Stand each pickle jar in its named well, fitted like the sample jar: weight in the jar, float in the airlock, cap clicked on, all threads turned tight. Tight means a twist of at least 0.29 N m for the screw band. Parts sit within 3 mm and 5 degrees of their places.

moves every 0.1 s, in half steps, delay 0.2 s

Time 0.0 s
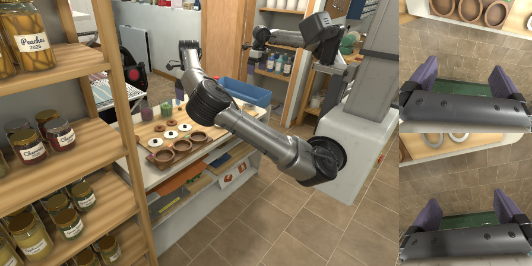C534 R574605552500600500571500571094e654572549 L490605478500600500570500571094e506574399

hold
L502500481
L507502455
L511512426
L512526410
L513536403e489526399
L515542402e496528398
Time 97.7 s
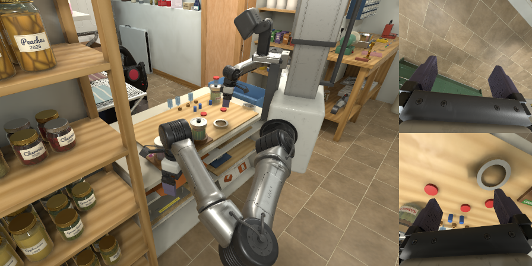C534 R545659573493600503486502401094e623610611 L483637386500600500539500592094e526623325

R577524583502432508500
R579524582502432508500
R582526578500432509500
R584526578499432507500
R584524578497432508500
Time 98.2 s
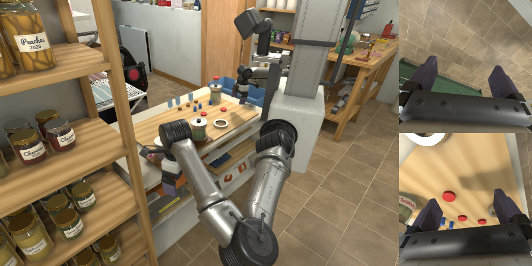C534 R565665594486599497546504411094e654633600 L483637386500600500539500592094e526623325

R579526573496434506500e551540453
R563534558496448506500
R541542540497464504500
R521530521499482503500
hold
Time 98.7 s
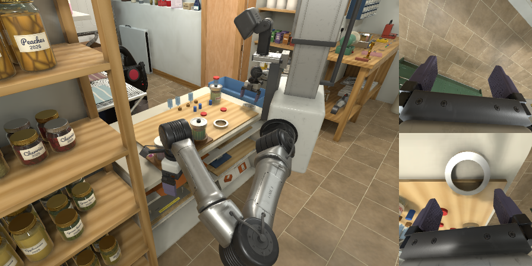C534 R584673611483598485584506447094e667643589 L483637386500600500539500592094e526623325

R499500503500500500500
hold
R497504499
R497520495503500496500
R496538491505500493500
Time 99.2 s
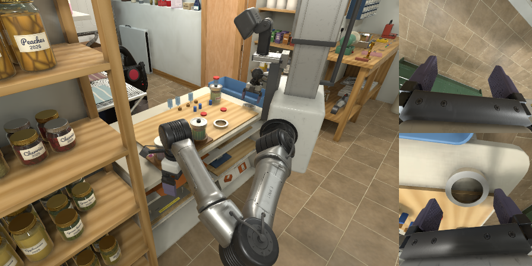C534 R585676613484597484587507451094e668643589 L483637386500600500539500592094e526623325

R495542489e498502501
R495536494
R496530495
R496524497
R498514496
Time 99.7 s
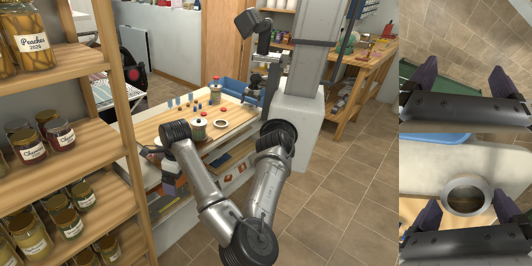C534 R584684611487598486587505451094e667642589 L483637386500600500539500592094e526623325

hold
R500502500
R501500502500500500481
hold
R500500500
hold
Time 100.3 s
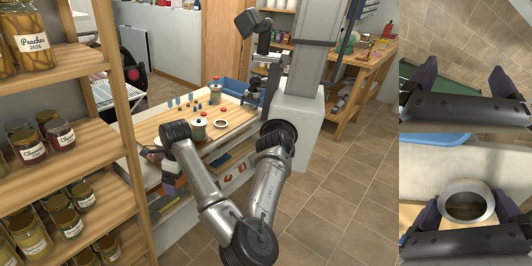C534 R584687610487598486587505451094e667642589 L483637386500600500539500592094e526623325

hold
hold
hold
hold
R499460498e498502501
R495420494500496500500e493496508
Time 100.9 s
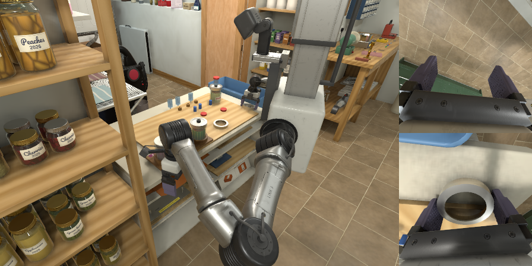C534 R584687610487598486587505451087e667642589 L483637386500600500539500592094e526623325

R478402477502488499500e479486521
R461412456501478497500e465474534
R443432436501468497500e454464544
R435454425502462499500e443456547
R431468420504460498500e433450550
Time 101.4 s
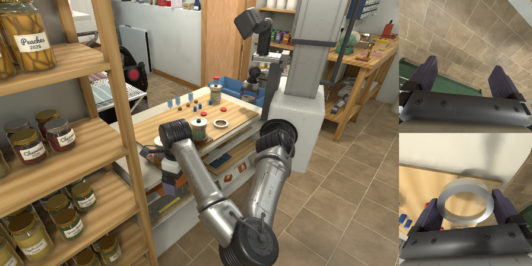C534 R577667602490598486593505464087e661638595 L483637386500600500539500592094e526623325

R431472420502460499500
R429472421502460499500
R431472420502460499500
R430472418502460499500
R428472419502460499500
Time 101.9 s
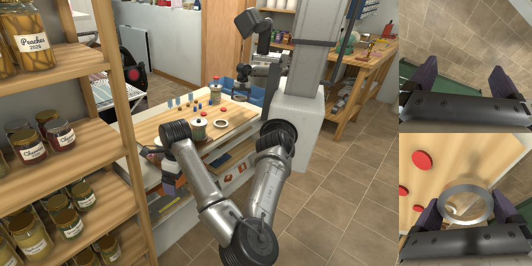C534 R559659582496599487600504499087e640622607 L483637386500600500539500592094e526623325

R428472419503460501500
R429472421503458501500e376420504
R429472421503458501500
R429472421503460501500
R428472419503460501500
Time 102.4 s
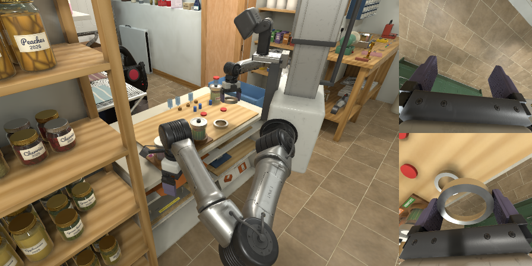C534 R541652561501599489594503535087e609602611 L483637386500600500539500592094e526623325

R428472419503460501500
R429472421503460501500e384448458
R429472421504460503500e390454451
R429472421502460504500e396462445
R429476421502460504500e402472443
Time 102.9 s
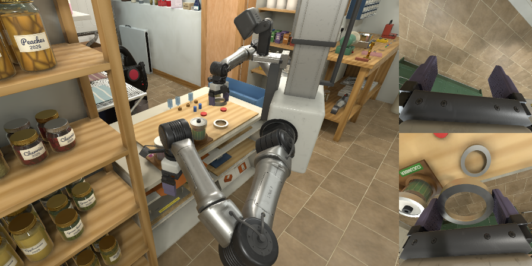C534 R523644541504600494575501566087e578588601 L483637386500600500539500592094e526623325

R429480421501460502500e405476437
R429486421504460503500
R429492421502460504500
R430498423502460504500
R430502423502460504500e423502426
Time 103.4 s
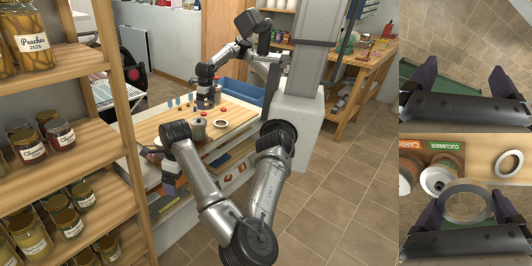C534 R505640520504600497547501588087e554583585 L483637386500600500539500592094e526623325

R429502421502460504500
R429502421502460504500
R428504424502462504500
R432514428501464506500
R442528439500468504500
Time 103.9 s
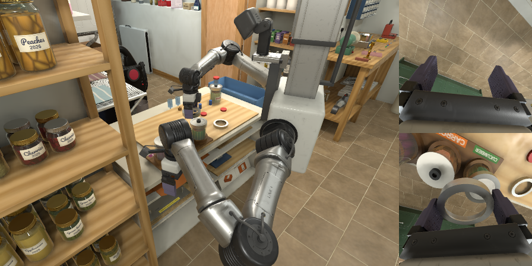C534 R486640500502600500513500599087e535586565 L483637386500600500539500592094e526623325

R465542464502480504500e470524461
R487548486501492502500e486518485
R499536503
hold
R499500503
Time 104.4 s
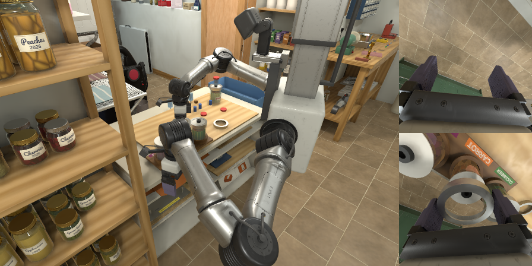C534 R479650491500600500497500600087e527591556 L483637386500600500539500592094e526623325

hold
hold
hold
R498518501
R498536501
R500540500
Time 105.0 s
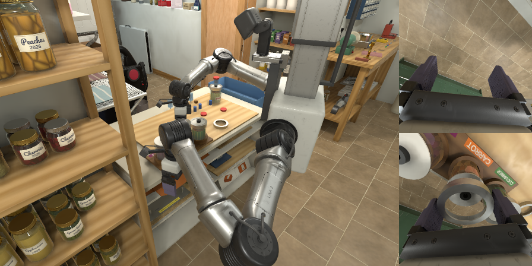C534 R478651492500600500498500600087e527592556 L483637386500600500539500592094e526623325

R500530500
R498522501
R500520500
R500512500
R500506500
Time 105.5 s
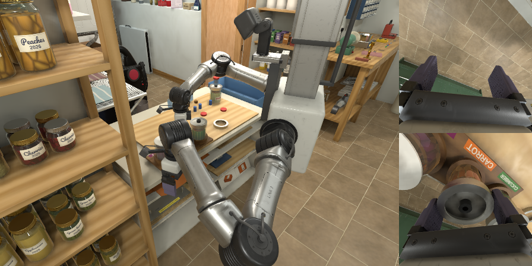C534 R478658492500600500498500600087e526596556 L483637386500600500539500592094e526623325

hold
hold
R500504500500546500500
R500504500500592500500
R501504502498616501500e503478492
R501504502498616501500
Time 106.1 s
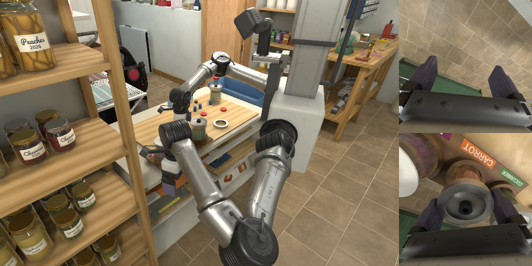C534 R478659492500600500528500596087e526595556 L483637386500600500539500592094e526623325

R500504500500618500500
R500504500500618500500e505474487
R500504500498618501500
R500504500501616502500
R500504500501616502500e506470484
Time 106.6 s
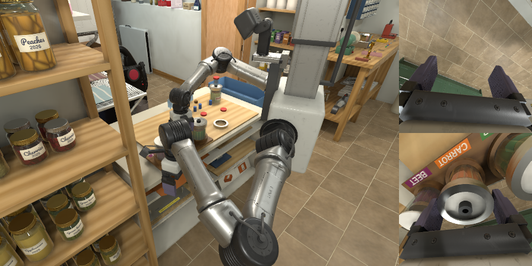C534 R478659492500600500597500525087e527589553 L483637386500600500539500592094e526623325

R500504500499618503500
R500504500501618502500
R500504500501616502500e506468475
R500504500501616502500
R500504500501616502500e509464467
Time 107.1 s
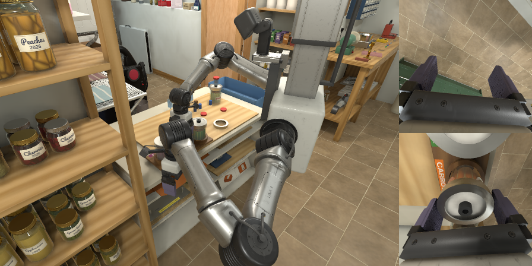C534 R478659492500600500571500430087e528581548 L483637386500600500539500592094e526623325

R499504503501616502500
R499504503500618500500
R499504503500616500500e508466461
R499504503502618499500
R501506502503616501500e505480469
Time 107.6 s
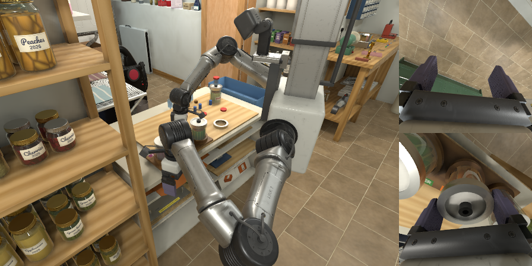C534 R478659492500600499476499403087e531573540 L483637386500600500538500592094e526623325

R501506502503616501500e500496491
R499504503500616500500e498504501
R499504503500618500500e498500496
R499504503500618500500e501498493
R501502502500608500510
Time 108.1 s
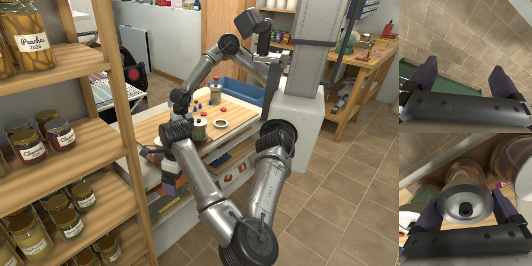C534 R478659492500600500404500472087e532570536 L483637386500600500539500592094e526623325

R501502502500570500500
R501502502500528500500
hold
hold
R501500502500500500500
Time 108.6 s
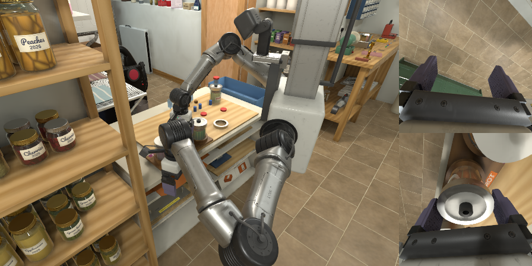C534 R478660492500600500403500523094e532568533 L483637386500600500539500592094e526623325

R500500500500494500500
R500500500500456500500
R500500500500414500500
R500500500500390500500
R500500500500386500500
